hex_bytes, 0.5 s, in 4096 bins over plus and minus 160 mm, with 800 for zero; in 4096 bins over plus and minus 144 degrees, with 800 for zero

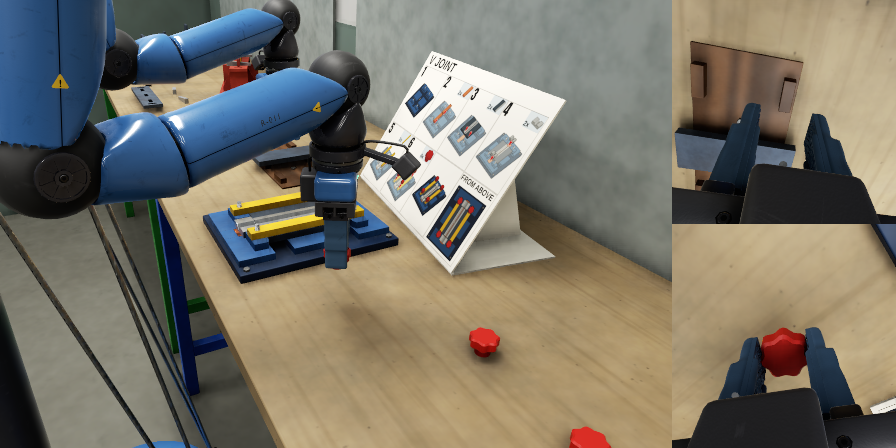R 5 364 633, 1 100 -1, 7 1 100, 34. L -103 342 1074, 0 100 0, -90 0 -44, 37. Base. Camera 1303, 0 45 89, 100 -1 0

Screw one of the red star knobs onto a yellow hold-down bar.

CC8CC87A48017FC593FED8008008008008008009C4800800800
